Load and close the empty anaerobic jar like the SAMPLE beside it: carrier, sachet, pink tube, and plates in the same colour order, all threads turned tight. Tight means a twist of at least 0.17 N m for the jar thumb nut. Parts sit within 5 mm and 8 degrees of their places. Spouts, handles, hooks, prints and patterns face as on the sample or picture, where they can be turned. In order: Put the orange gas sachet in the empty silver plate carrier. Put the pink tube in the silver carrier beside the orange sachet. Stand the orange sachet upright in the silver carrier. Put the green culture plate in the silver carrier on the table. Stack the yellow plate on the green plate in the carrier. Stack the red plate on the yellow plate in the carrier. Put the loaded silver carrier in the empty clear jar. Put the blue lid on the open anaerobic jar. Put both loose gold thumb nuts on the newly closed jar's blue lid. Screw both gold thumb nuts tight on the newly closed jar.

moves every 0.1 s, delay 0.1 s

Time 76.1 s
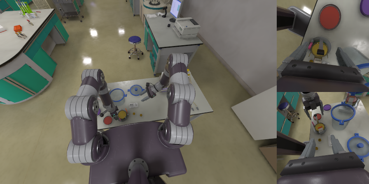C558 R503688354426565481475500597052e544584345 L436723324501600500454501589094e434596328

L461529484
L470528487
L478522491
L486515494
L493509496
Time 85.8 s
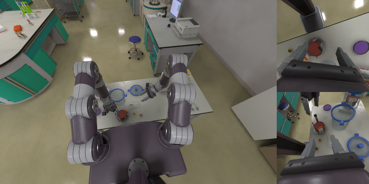C558 R502688353427565481475500597052e543584344 L440706322507597476403513522094e436581329

R473507487501497498500 L486486490493473499500
R465509483501496498500 L485487490493473499500
R458512479501495497500 L485487491493473499500
R454513477501495496500 L486488492494473498500
R452513476502495496500 L487488492494472498500
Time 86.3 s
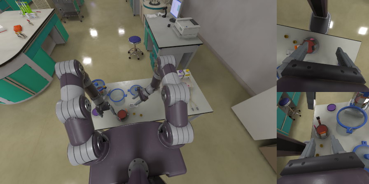C558 R480695344433570476467501594052e526586343 L433699318525593472407515466094e423577323

R452513477502495496494 L487489491494472497500
R453514477502495497500 L487490492495472497500
R455517478501495497500e454513489 L488491493495473497500e484499490
R457520480502495497500 L488491493495473496500
R463522482502496497500 L487491493495472496500
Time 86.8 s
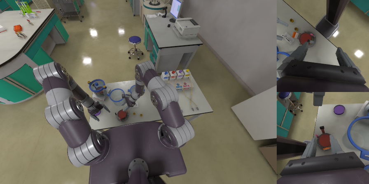C558 R456704333440575472458500591046e502592337 L426694315543588481437514424094e409575315

R471520486502497498500 L487492493496472495500
R480516490501497499500 L487493493496473495500
R489511494501498499500 L487494494496473495500
R495505497 L487495495497472495500
R499501499 L487495495497472495500
